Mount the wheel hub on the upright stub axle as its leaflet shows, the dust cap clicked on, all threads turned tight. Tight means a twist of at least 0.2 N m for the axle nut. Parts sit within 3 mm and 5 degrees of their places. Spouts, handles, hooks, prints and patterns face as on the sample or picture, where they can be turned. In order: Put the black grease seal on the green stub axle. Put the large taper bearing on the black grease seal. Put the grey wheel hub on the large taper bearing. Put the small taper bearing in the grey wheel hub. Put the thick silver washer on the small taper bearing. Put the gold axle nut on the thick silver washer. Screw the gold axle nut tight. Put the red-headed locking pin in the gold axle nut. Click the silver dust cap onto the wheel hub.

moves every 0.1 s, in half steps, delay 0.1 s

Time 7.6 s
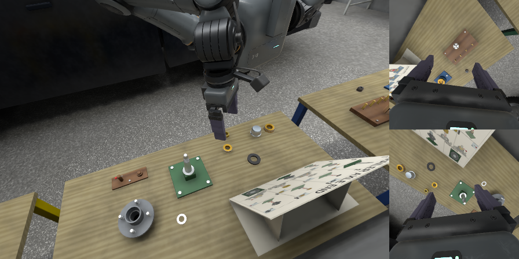C547 R517586332515599493458501409094e451515387 L714577407503598480420514559094e681509490

R500464500e500462500 L500462500e500464500
R500456500e501458502 L500456500e497458499
R500450500e503456503 L500450500e495456498
R500454500e503458501 L500456500e497458499
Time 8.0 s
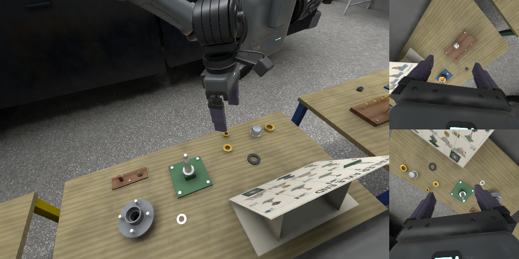C547 R517576332515599493457500410094e451506388 L714567407503598480420514559094e680500490

R500460500e499460498 L500462500e500460500
R500460500e499460498 L500460500e500460500
R500460500e500460500 L500460500e500460500
R500460500e500460500 L500460500e500460500
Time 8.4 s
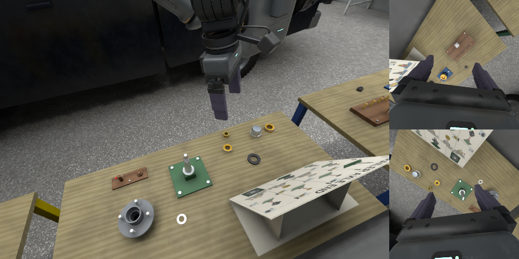C547 R517567332515599493457501409094e451497388 L714558407503598480420514559094e680491490

R500462500e499460498 L500462500e502460499
R502460499e499458498 L500460500e502460499
R502458499e500458500 L500458500e500458500
R500456500e501458502 L500456500e497458499
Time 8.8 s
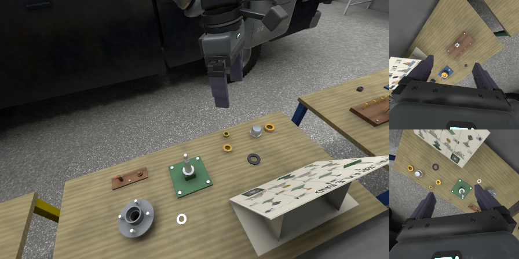C547 R517558332515599493458501409094e451488387 L714549407503598480420514559094e680482490

R500460500e501460502 L500458500e499460498
R500464500e500462500 L500462500e502462499
R500462500e500462500 L500462500e500460500
R500462500e500462500 L500462500e500460500
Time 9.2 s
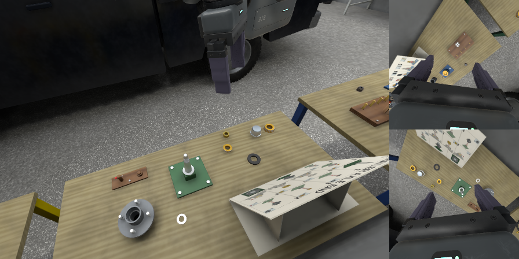C547 R517549332515599493458501409094e451479388 L714540407503598480420514559094e680473490

R500462500e500462500 L500462500e502462499
R500460500e500462500 L500462500e502462499
R500460500e500462500 L500462500e500460500
R500462500e500462500 L500462500e500460500
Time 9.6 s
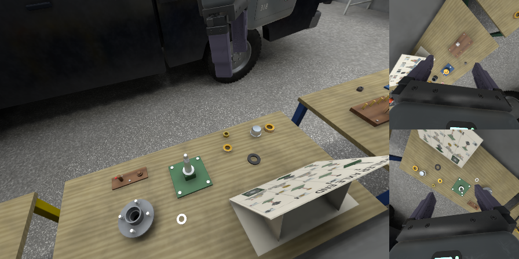C547 R517540332515599493458501409094e451471388 L714531407503598480420514559094e680464490

R500462500e500462500 L500462500e500460500
R500462500e500462500 L500462500e502462499
R500462500e500462500 L500462500e502462499
R500464500e499462498 L500464500e502462499
